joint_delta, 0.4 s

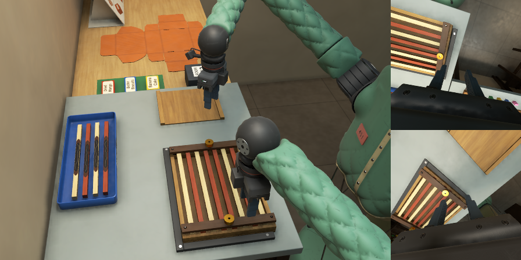R joints 134 46 -113 117 -60 86 100, 630 -171 190, 0 0 -100, -59 -80 0, 44. L joints 116 55 -90 116 -67 102 -117, 632 251 206, 0 -1 -100, 0 100 -1, 44. Torso joints 446. Camera 864 814 966, -14 -73 -67, -98 18 0

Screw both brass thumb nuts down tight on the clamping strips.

R506522515497505529409500 L503502500500500507505500
